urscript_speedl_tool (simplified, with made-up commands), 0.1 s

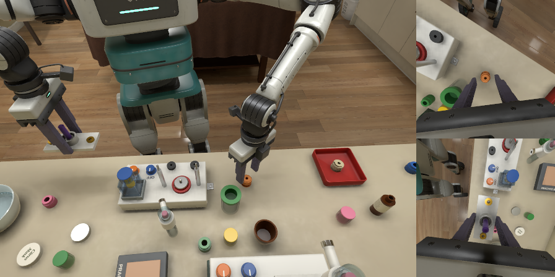R -386 455 399, 0 100 0, 2 0 -100, 57. L 97 607 378, 0 100 0, 76 0 65, 54. Base. Camera 663, -3 76 65, 100 4 0

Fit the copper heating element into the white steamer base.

right: speedl(in_tool([0.000, 0.000, 0.000, 0.00, 0.00, 0.00]), a=5)
right: rq_move(153)
left: speedl(in_tool([0.002, -0.001, 0.076, 0.00, 0.00, 0.00]), a=5)
left: rq_move(147)
set_base([0.000, 0.000, 0.00])
